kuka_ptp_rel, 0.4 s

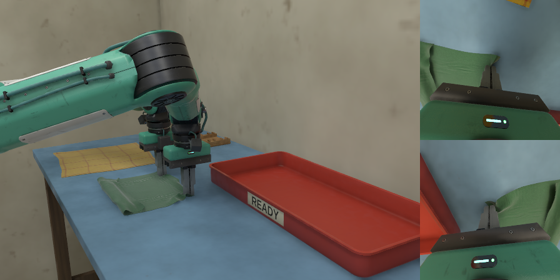R joints 109 27 -119 95 107 -69 -27, 603 -120 13, -1 0 -100, -100 4 1, 2. L joints 91 24 -93 91 90 -87 -26, 608 65 13, 0 0 -100, 100 -4 0, 2. Torso joints 477. Base. Camera 168 -1017 397, 47 85 -25, 87 -50 -3

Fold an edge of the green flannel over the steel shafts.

R: PTP_REL {A1 0.55, A2 0.15, A3 0.38, A4 0.26, A5 0.32, A6 -0.57, A7 0.09}
R: GRIP(0.0)
L: PTP_REL {A1 0.52, A2 0.08, A3 0.40, A4 0.18, A5 0.43, A6 -0.58, A7 0.08}
L: GRIP(0.0)
